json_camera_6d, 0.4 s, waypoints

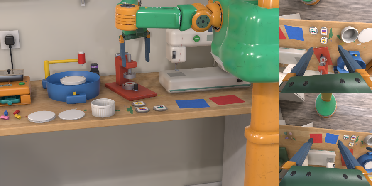R 298 -234 1670, 1 95 31, -98 8 -20, 80. L -14 -119 1704, 4 84 54, -94 22 -27, 80. Camera 1371, -1 -95 -31
{"right": {"position": [0.298, -0.234, 1.670], "rotation": [0.213, 0.295, -0.931, -0.977, 0.077, -0.199], "gripper": 0.080}, "left": {"position": [-0.014, -0.119, 1.704], "rotation": [0.348, 0.492, -0.798, -0.937, 0.220, -0.273], "gripper": 0.080}}

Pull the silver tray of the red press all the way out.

{"right": {"position": [0.299, -0.234, 1.671], "rotation": [0.213, 0.296, -0.931, -0.977, 0.076, -0.199], "gripper": 0.080}, "left": {"position": [-0.008, -0.069, 1.846], "rotation": [0.435, 0.679, -0.592, -0.895, 0.250, -0.371], "gripper": 0.080}}
